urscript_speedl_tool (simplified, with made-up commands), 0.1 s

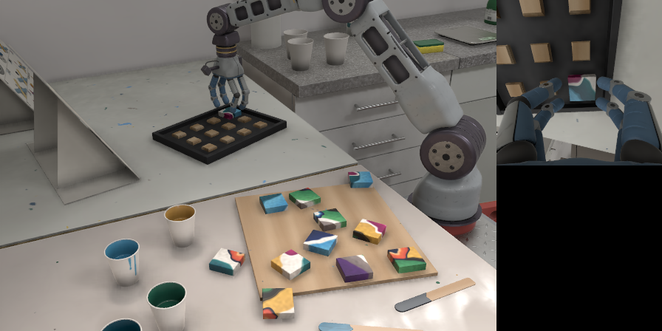R -81 540 1425, -1 100 0, -69 -1 72, 53, tips 18 -34 146, 18 35 146, -18 35 147, -18 -34 147. Camera 1484, -2 47 88, 100 5 0

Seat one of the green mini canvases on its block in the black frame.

speedl(in_tool([0.090, -0.223, -0.071, -0.01, 0.00, 0.18]), a=5)
rq_move(147)
set_thumb([0.000, 0.000, 0.000])
set_index([0.000, 0.000, 0.000])
set_middle([0.000, 0.000, 0.000])
set_ring([0.000, 0.000, 0.000])
